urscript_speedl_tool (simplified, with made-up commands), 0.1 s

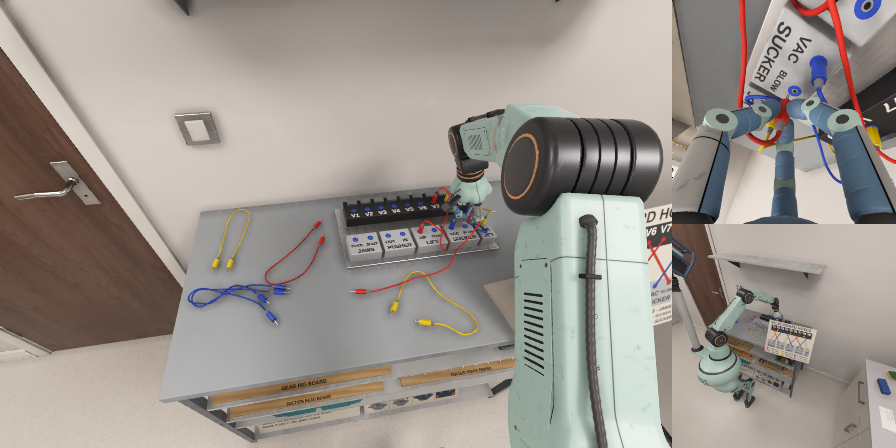R 369 571 554, 32 95 -1, -14 6 99, 8, tips 0 -12 147, 11 5 147, -10 7 146. Base. Camera 1523, 0 74 68, 100 0 0

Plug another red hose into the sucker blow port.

speedl(in_tool([0.000, 0.000, 0.000, 0.00, 0.00, 0.00]), a=5)
rq_move(255)
set_thumb([0.000, 0.000, 0.000])
set_index([0.000, 0.000, 0.000])
set_middle([0.000, 0.000, 0.000])
set_base([0.000, 0.000, 0.00])
